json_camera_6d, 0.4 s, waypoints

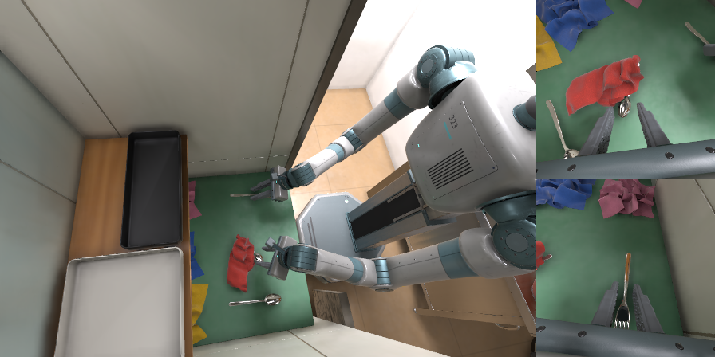R -58 64 1094, -70 30 64, -3 -92 40, 28. L -18 286 964, -46 23 86, 34 -85 41, 45. Base. Camera 1850, 12 -40 -91
{"right": {"position": [-0.058, 0.064, 1.094], "rotation": [-0.709, -0.262, -0.654, -0.029, -0.917, 0.398], "gripper": 0.028}, "left": {"position": [-0.018, 0.286, 0.964], "rotation": [-0.824, -0.476, -0.308, 0.337, -0.848, 0.410], "gripper": 0.045}, "base": [0.000, 0.000, 0.000]}

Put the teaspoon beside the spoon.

{"right": {"position": [-0.048, 0.059, 1.072], "rotation": [-0.711, -0.261, -0.654, -0.029, -0.917, 0.397], "gripper": 0.036}, "left": {"position": [-0.027, 0.295, 0.982], "rotation": [-0.800, -0.531, -0.278, 0.400, -0.819, 0.412], "gripper": 0.045}, "base": [0.000, 0.000, 0.000]}
